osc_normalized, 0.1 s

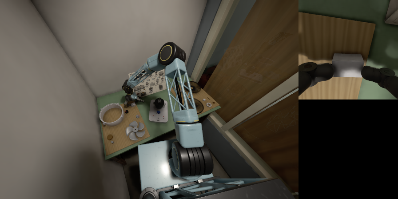R 672 264 819, 1 -3 -100, 34 -94 3, 41, tips 0 -34 159, 30 119 162, 0 30 160, -30 115 165. Base. Camera 15 191 1700, 61 -10 -78, -16 -99 0

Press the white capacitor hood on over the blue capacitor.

[-0.004, -0.006, 0.046, -0.001, 0.000, 0.021, 0.65, 0.000, 0.000, 0.000, 0.000, -0.007, 0.004, 0.000, -0.010, -0.005, 0.000, -0.010, 0.008, 0.000, 0.000, 0.000]
